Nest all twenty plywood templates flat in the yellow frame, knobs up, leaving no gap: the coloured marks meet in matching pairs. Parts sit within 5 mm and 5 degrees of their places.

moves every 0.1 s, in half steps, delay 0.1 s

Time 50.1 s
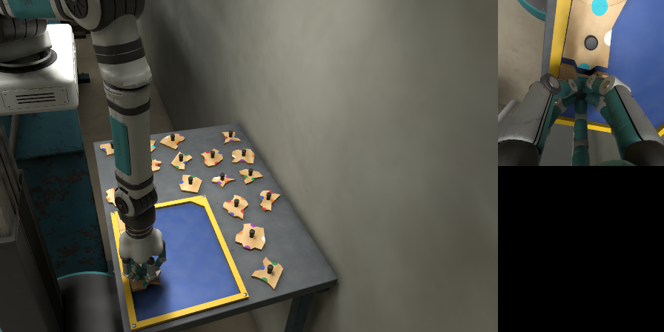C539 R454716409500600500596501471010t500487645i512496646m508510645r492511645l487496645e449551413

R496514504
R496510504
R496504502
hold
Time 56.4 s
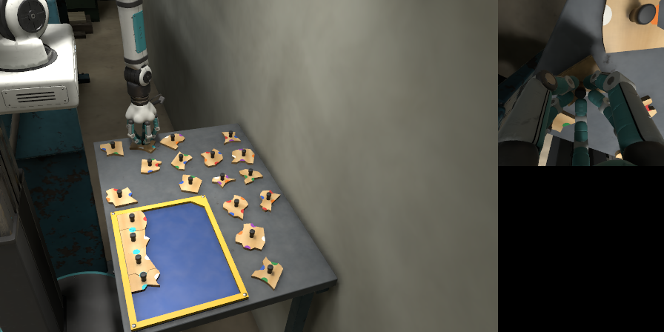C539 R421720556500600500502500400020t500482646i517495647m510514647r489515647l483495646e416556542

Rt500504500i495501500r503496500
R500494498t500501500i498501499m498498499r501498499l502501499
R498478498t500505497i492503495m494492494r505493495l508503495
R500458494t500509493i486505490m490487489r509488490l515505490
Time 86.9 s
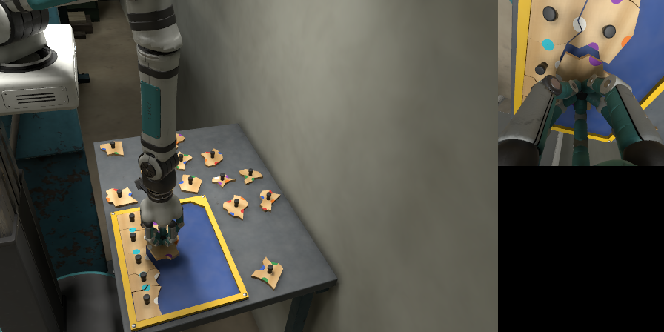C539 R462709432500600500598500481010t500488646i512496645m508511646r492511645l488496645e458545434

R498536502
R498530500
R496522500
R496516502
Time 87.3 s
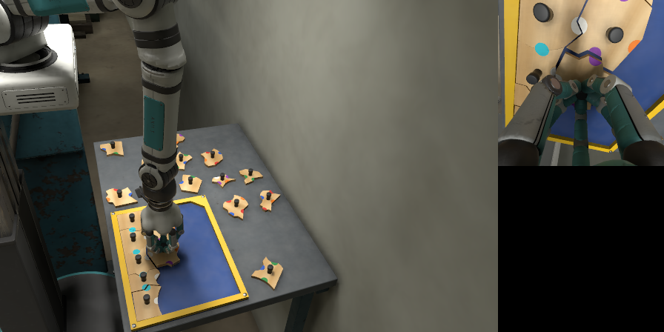C539 R461717432500600500598500482010t500488646i512496645m508511646r492511645l488496645e460552433

R494512504
R494508504
hold
hold
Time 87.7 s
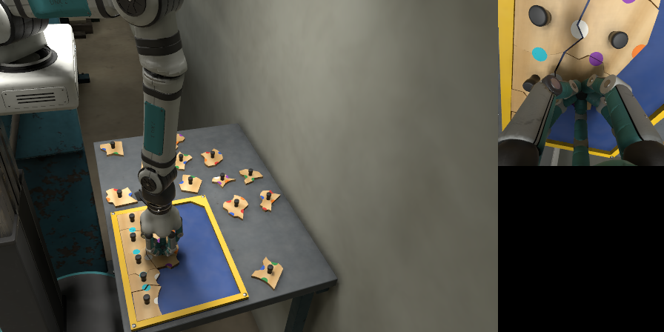C539 R461720433500600500598500482010t500488646i512496645m508511646r492511645l488496645e461555432

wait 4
R496498502
hold
R498498500i484506490m487482485
hold
R498500500t500507496i492503495m493491493r507492494l509503495
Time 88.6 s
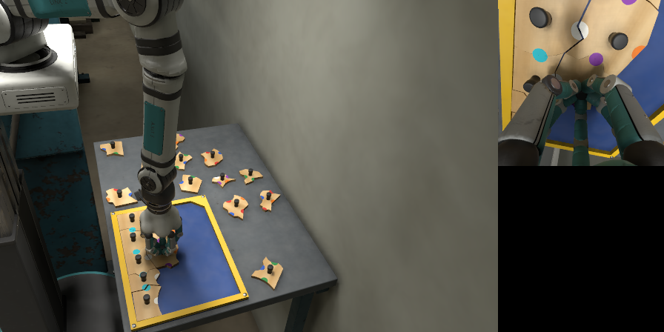C539 R461719433500600500598500482010t500488646i512496645m508511645r492511645l488496645e461555432

Rt500501500i499500500m499500500r500499500l501500500
R498500500t500499500i501500500m500501500r500501500l499500500
hold
R498502500t500499499i500500499m500500499r500500499l499500499
Ri501500499m500501499r499501499
R498488500t500495500i505498500m503504500r497504500l495498500
R498468500t500492501i507498501m504505501r496506501l493498501
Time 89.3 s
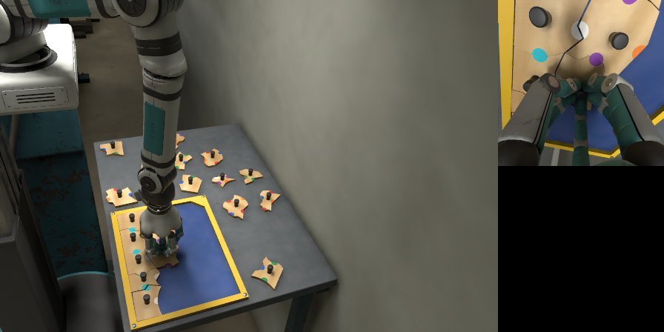C539 R461720433500600500598500482015t500486646i514495645m510513646r490513645l486496645e461555432

R501456510m503504501l494498501
R508460529500504500500t500497501i503499501r499502501l497499501
R520470556500508500500
R534480583500512500500
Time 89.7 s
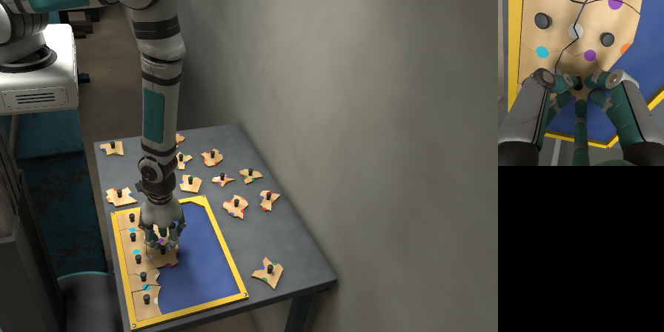C539 R462712435500600500598500481028t500479647i520493646m513517646r487518646l480493646e460548436

R543490601500516500500
R546496612502516500500
R546498614502516500500
R548498614502518500500
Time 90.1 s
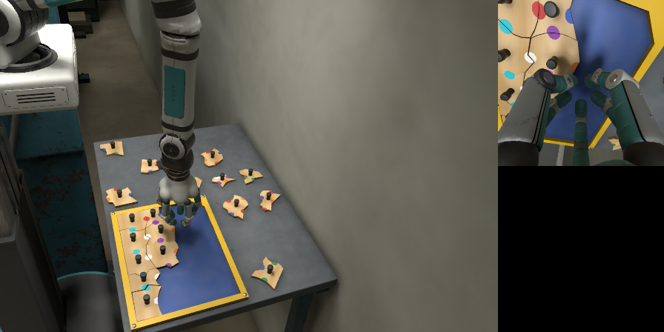C539 R470710456500600499596500470027t500479647i521493646m513518646r487518646l480493646e463546457

R550498614500518500500
R552498614500516500500
R552498614500516498500
R548498616500518498500
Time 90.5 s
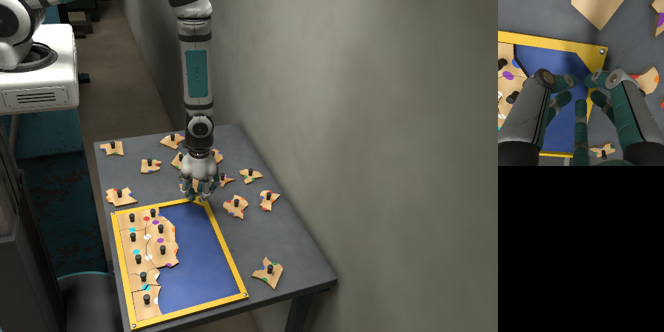C539 R481710481500600500591500458027t500479647i521493646m513518646r487518646l480493646e463547478

R544498611502518500500
R545500605502516500500
R538502589502512500500
R526504562502510500500
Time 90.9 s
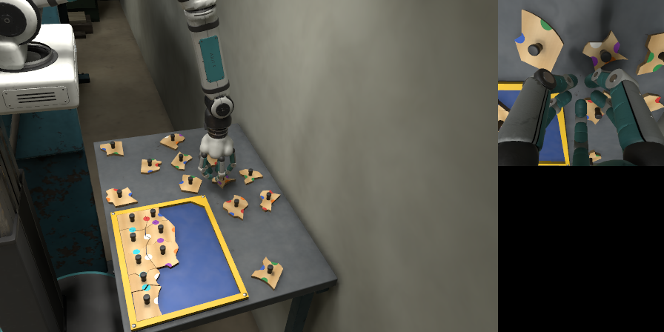C539 R492710506500600499585500447027t500479647i521493646m513518646r487518646l480493646e460551494

R516502535
hold
hold
hold
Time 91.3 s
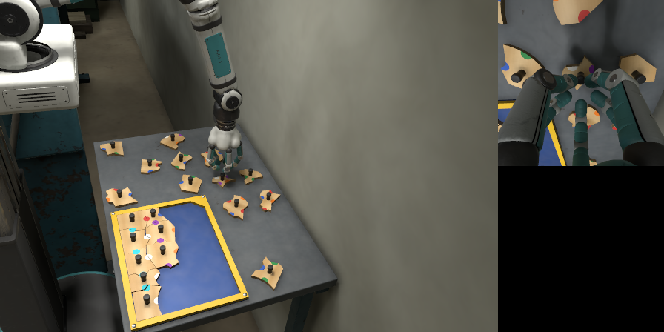C539 R495711516500600500582500443027t500479647i521493646m513518646r487518646l480493646e459554499

hold
hold
R500498496
R502498494
hold
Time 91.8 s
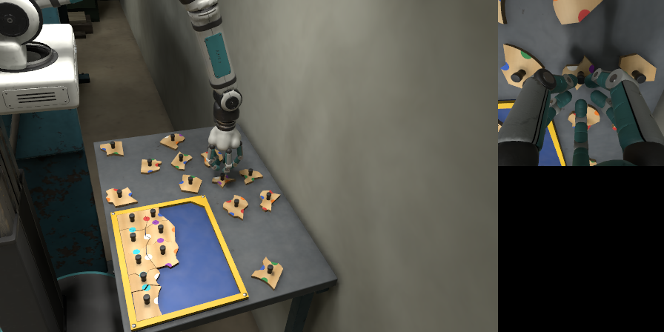C539 R495711516500600500582500443027t500479647i521493646m513518646r487518646l480493646e459554499

hold
hold
R496514498
R496530498
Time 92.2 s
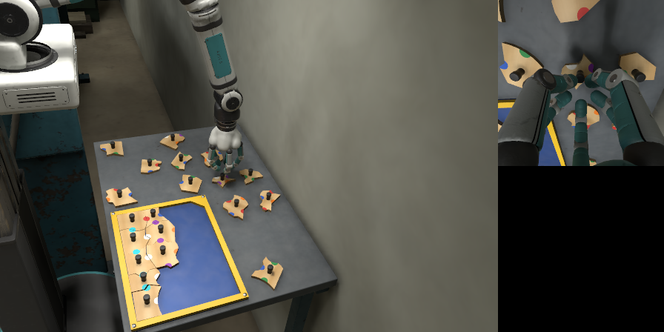C539 R496711515500600500582500443027t500479647i521493646m513518646r487518646l480493646e460554498

R498536498
R500532500t500502499m499499500r501499500l501500500
R498524498t500506499i496501500m497496500r503496500l504501500
R498512498t500505500i493502500m495493500r505493500
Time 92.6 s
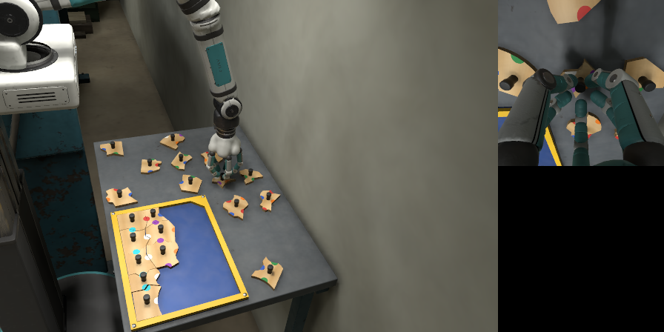C539 R496718515500600500582500443027t500479647i521493646m513518646r487518646l480493646e461561499

R498504496t500504500m497496500r503496500l504502500
Rt500504500m497496500r503496500l504502500
Rt500504500i496501500m498497500r502497500l504502500
R498494498t500499500i499501500m499499500r501499500l503501500
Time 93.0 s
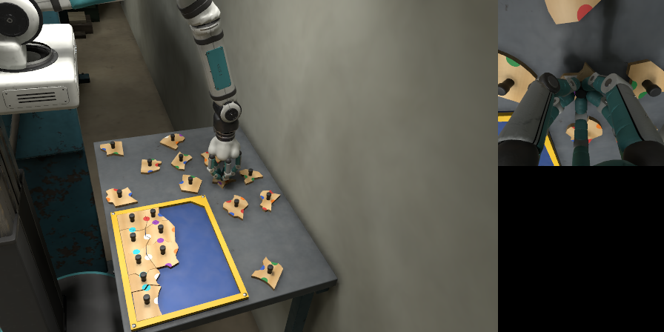C539 R496720515500600500582500443014t500485646i514495646m509512647r491512647l484495647e461562499

R498476498t500505497i492503496m495493495r505493495l507502496
R498458496t500511493i485505490m490487489r510486489l514504490
R493446479500496500500t500513492i483506488m489485488r511484487l517505488
R487444457500490500500t500514491i482506487m488485487r511484487l517506488
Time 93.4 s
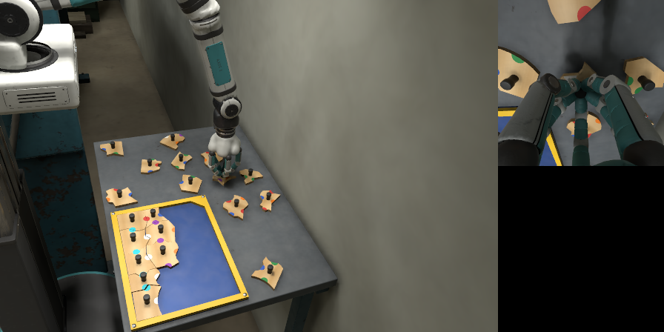C539 R496715515500600500582500443011t500486646i513496646m508510646r492511646l487496646e461558499

R479458426500482500500i481506487m488484487r512484487l518506488
R471478400500474500500
R466492383500470500500
R465498379500470500500
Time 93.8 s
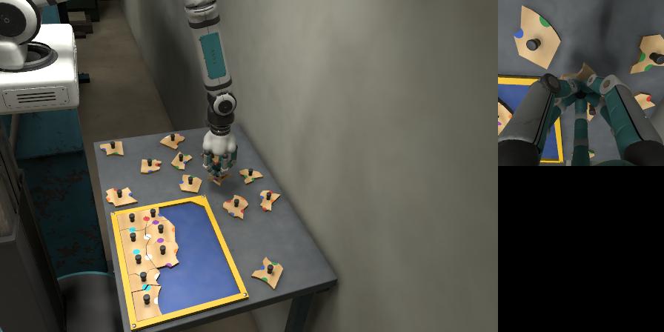C539 R491707501500600500589500454009t500487645i512496645m507510645r493510646l487496645e460547490

R465498379498468500500
R465498377498468500500
R463500377500468500500
R463500377500468500500
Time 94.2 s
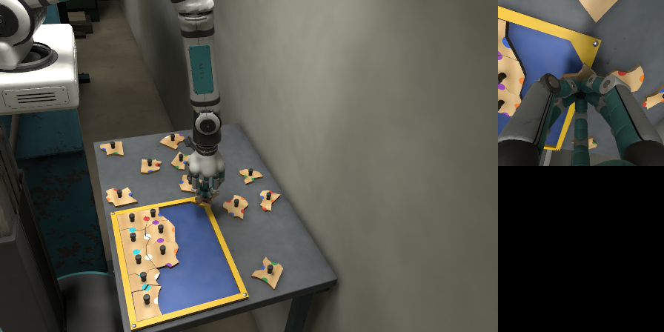C539 R484707474500600500597500477009t500487645i512496645m507510645r493510646l487496645e463544472

R465498379498468500500
R465498379498468500500
R463498379500468500500
R465498379500468500500
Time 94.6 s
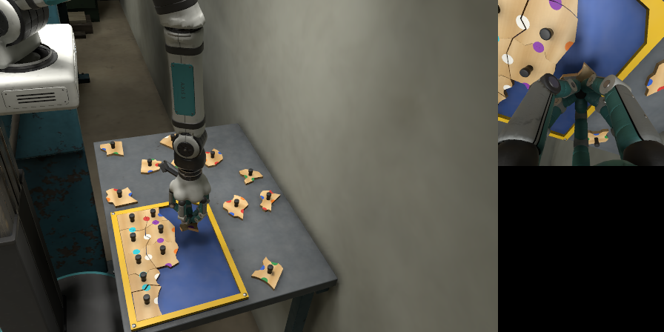C539 R476707448500600500600500500009t500487645i512496645m507510645r493510646l487496645e462543450

R468500383500468500500
R472504392500472500500
R478506416500478500500
R486508443500484500500
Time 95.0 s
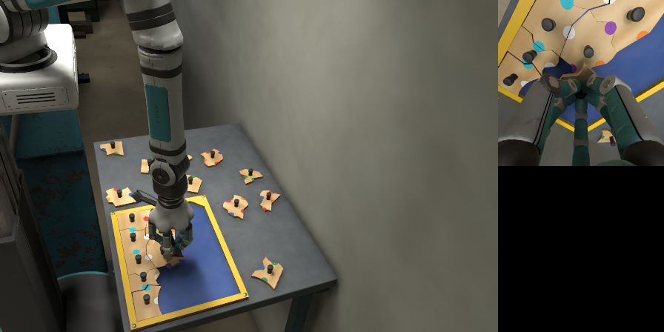C539 R468707423500600500597500523009t500487645i512496645m507510645r493510646l487496645e455544429

R494504471t500514491r511483486l518505488
hold
R500498500500500500500
hold
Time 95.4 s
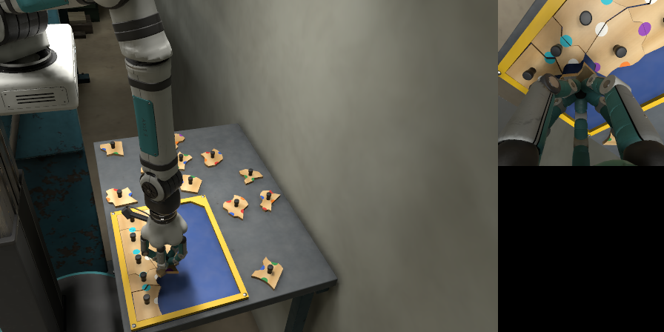C539 R467709415500600500596500530009t500487645i512496645m507510645r493510645l487496645e453545423

hold
hold
hold
R498498504
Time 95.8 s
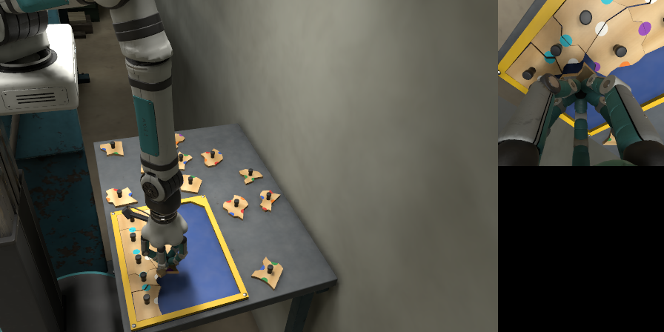C539 R467709415500600500596500530009t500487645i512496645m507510645r493510645l487496645e453546423

hold
R498498504r512483487l517505489
hold
hold
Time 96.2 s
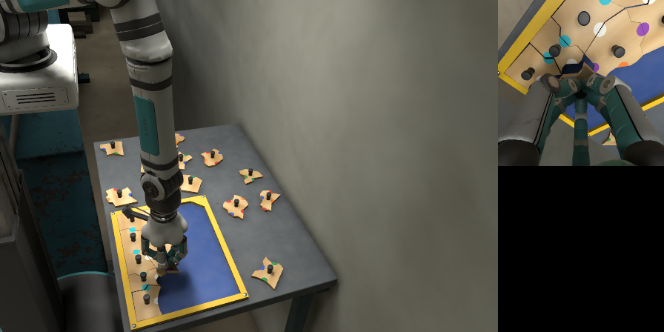C539 R467709416500600500596500530009t500487645i512496645m507510645r493510645l487496645e453545424

hold
R498516500500508500500
R500534498500514500500
R500538498500510500500
R498530500
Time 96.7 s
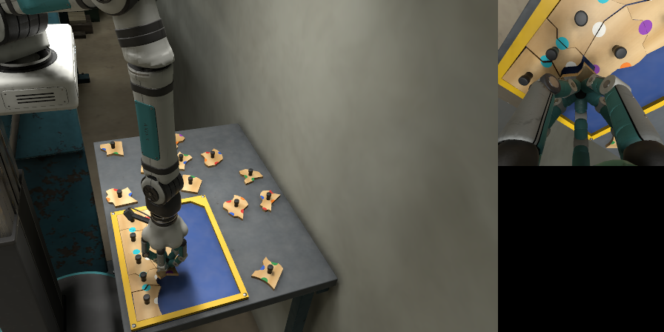C539 R467713416500600500597500524009t500487645i512496645m507510645r493510645l487496645e454549423

R496522502
R498516502
R496512502
R496508502
